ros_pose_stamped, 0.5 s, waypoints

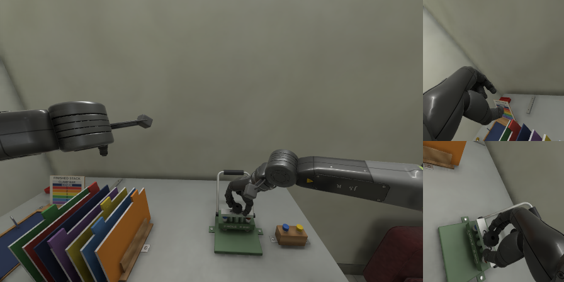R 551 -78 112, 0 0 -100, 73 69 0, 38, tips 15 21 124, 24 74 126, 6 73 125, -10 40 66, -21 39 59. L 561 334 330, 43 38 -82, -61 -54 -57, 18, tips 15 -24 125, 15 -69 126, 6 -44 74, -10 -40 66, -22 -39 60. Base. Camera 186 2 489, 93 2 -35, 2 -100 0
right_pose: {position: {x: 0.5514, y: -0.0780, z: 0.1123}, orientation: {x: -0.396, y: -0.918, z: 0.000, w: 0.002}}
right_gripper: {position: 0.0377}
right_thumb: {thumb_x: 0.0148, thumb_y: 0.0208, thumb_z: 0.1242}
right_index: {index_x: 0.0237, index_y: 0.0737, index_z: 0.1255}
right_middle: {middle_x: 0.0063, middle_y: 0.0732, middle_z: 0.1251}
right_ring: {ring_x: -0.0098, ring_y: 0.0400, ring_z: 0.0660}
right_little: {little_x: -0.0215, little_y: 0.0393, little_z: 0.0586}
left_pose: {position: {x: 0.5607, y: 0.3339, z: 0.3299}, orientation: {x: -0.870, y: 0.391, z: -0.121, w: 0.273}}
left_gripper: {position: 0.0175}
left_thumb: {thumb_x: 0.0150, thumb_y: -0.0238, thumb_z: 0.1245}
left_index: {index_x: 0.0153, index_y: -0.0691, index_z: 0.1255}
left_middle: {middle_x: 0.0063, middle_y: -0.0436, middle_z: 0.0745}
left_ring: {ring_x: -0.0100, ring_y: -0.0401, ring_z: 0.0658}
left_little: {little_x: -0.0217, little_y: -0.0394, little_z: 0.0597}
base: {forward: 0.0000, left: 0.0000, turn_left: 0.000}

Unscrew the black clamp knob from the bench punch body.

right_pose: {position: {x: 0.5510, y: -0.0765, z: 0.1123}, orientation: {x: -0.750, y: -0.662, z: 0.001, w: 0.003}}
right_thumb: {thumb_x: 0.0142, thumb_y: 0.0207, thumb_z: 0.1244}
right_index: {index_x: 0.0243, index_y: 0.0734, index_z: 0.1255}
right_middle: {middle_x: 0.0064, middle_y: 0.0730, middle_z: 0.1250}
right_little: {little_x: -0.0215, little_y: 0.0394, little_z: 0.0592}
left_pose: {position: {x: 0.5601, y: 0.3343, z: 0.3302}, orientation: {x: -0.871, y: 0.391, z: -0.122, w: 0.273}}
left_thumb: {thumb_x: 0.0152, thumb_y: -0.0239, thumb_z: 0.1245}
left_index: {index_x: 0.0147, index_y: -0.0698, index_z: 0.1260}
left_middle: {middle_x: 0.0062, middle_y: -0.0436, middle_z: 0.0745}
left_ring: {ring_x: -0.0101, ring_y: -0.0402, ring_z: 0.0659}
left_little: {little_x: -0.0215, little_y: -0.0395, little_z: 0.0597}
